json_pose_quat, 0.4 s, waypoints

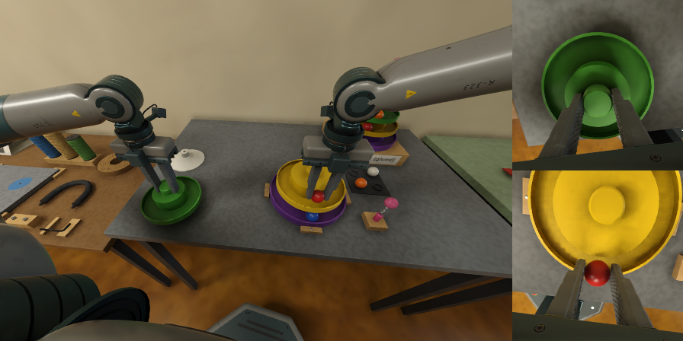R 454 -63 960, 0 0 -100, 16 -99 0, 34. L 383 364 937, 0 0 -100, 16 -99 0, 39. Camera 134 23 1324, 70 19 -69, 26 -97 0
{"right": {"position": [0.454, -0.063, 0.960], "rotation": [0.002, 0.997, 0.081, 0.000], "gripper": 0.034}, "left": {"position": [0.383, 0.364, 0.937], "rotation": [0.002, -0.997, -0.082, -0.001], "gripper": 0.039}}

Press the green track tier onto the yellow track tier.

{"right": {"position": [0.456, -0.062, 0.932], "rotation": [0.001, 0.997, 0.081, 0.001], "gripper": 0.030}, "left": {"position": [0.383, 0.364, 0.966], "gripper": 0.030}}
